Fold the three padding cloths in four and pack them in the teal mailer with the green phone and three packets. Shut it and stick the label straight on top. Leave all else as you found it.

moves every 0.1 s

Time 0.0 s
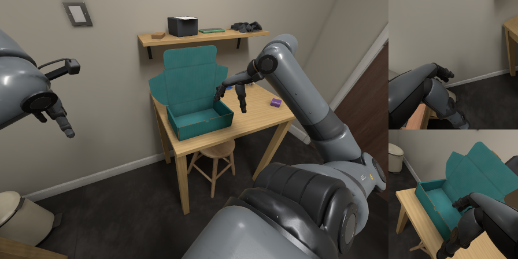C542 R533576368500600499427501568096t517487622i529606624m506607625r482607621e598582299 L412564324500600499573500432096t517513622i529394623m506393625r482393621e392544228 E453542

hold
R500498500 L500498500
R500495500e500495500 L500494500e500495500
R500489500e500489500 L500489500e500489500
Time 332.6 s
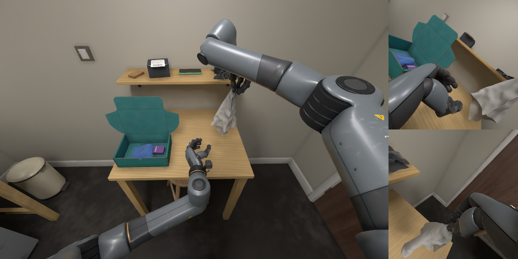C542 R544574392496600504598503517000t515540624i524551625m506552625r487548621e568540308 L511623357557519580582501442031t517477624i526430625m506429625r485429621e430622260 E500542

R501499498498513504500e488490500 Le516508485
R500499498499512504500
R499500499499512504500e489491499 L499500500500500500500
R500500499499512504500
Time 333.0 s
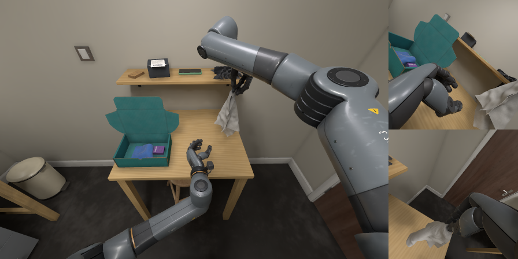C542 R544573391490599504599511496000t515540624i524551625m506552625r487548621e563536308 L512624357556518581583500444031t517477624i526430625m506429625r485429621e434624256 E500542

R501498498499511504500e488492500
R501500497499509503500
R501499498499509503500e490496500
R500500499499508503500
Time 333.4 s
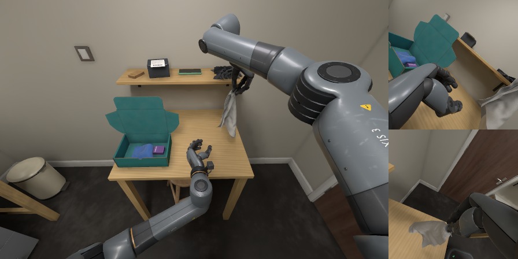C542 R544573391485599504597516481000t515540624i524551625m506552625r487548621e558534308 L512624357556517581583500444031t517477624i526430625m506429625r485429621e434624256 E500542

R500500499499507503500
R500500499499505502500
hold
hold
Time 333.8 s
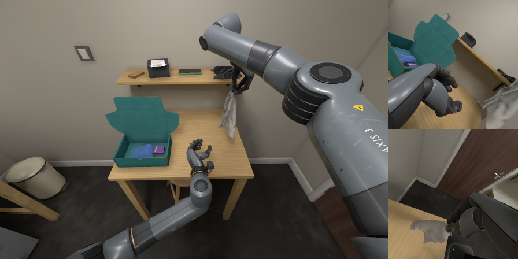C542 R544573390483598504595518476000t515540624i524551625m506552625r487548621e555534308 L512624357556518581583500444031t517477624i526430625m506429625r485429621e434624256 E500542

hold
hold
hold
hold
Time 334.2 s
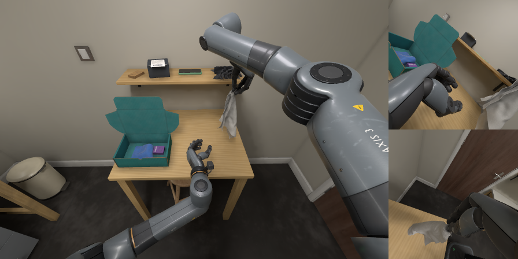C542 R544573390483598504595517476000t515540624i524551625m506552625r487548621e555534308 L512624357556517581583500444031t517477624i526430625m506429625r485429621e434624256 E500542

L499500500
hold
hold
hold
